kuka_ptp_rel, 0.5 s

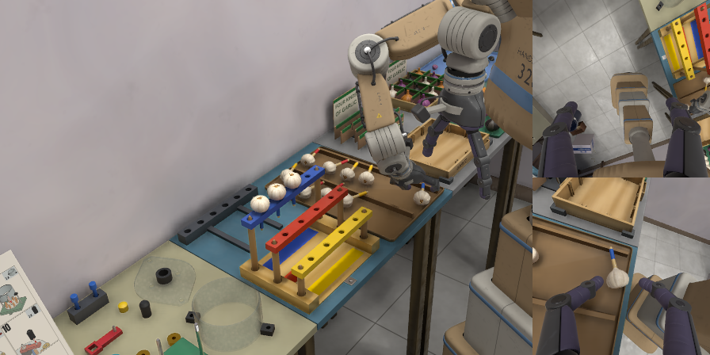R joints 73 20 -129 89 -75 14 29, 156 -314 70, -61 -28 -74, -58 79 18, 51, tips 0 -34 146, 0 34 147. L joints 133 0 -116 81 -72 46 -102, 399 92 430, 0 0 -100, 0 -100 0, 126, tips 0 75 146, 0 -74 147. Torso joints 635. Base. Camera 989 771 994, -29 -79 -54, -91 40 -8

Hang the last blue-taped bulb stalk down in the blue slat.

R: PTP_REL {A1 -1.84, A2 -1.81, A3 -0.83, A4 -3.83, A5 0.22, A6 0.50, A7 -1.28}
R: GRIP(52.4)
L: PTP_REL {A1 -0.02, A2 -0.02, A3 -0.04, A4 -0.06, A5 0.01, A6 0.02, A7 -0.05}
